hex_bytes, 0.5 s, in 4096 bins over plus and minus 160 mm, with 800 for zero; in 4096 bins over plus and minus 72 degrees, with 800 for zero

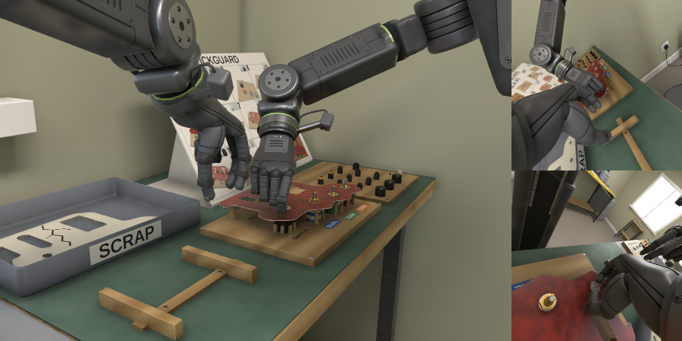R 41 243 651, -1 100 -7, -12 -7 -99, 8, tips 14 25 90, 15 53 91, 5 36 62, -8 34 55, -18 33 49. L -39 165 532, 0 100 0, -52 0 -85, 40, tips 13 -13 104, 20 -66 105, 6 -65 105, -8 -34 56, -18 -33 50. Base. Camera 273, 0 26 96, 100 -1 0

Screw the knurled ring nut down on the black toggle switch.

7FE7948027F37ADC82FFF7FE7FF8008047F07FE8018007E78018007F48018017F28077FA7FD80080080082F800800800800800800800800800800800800800800800800800800
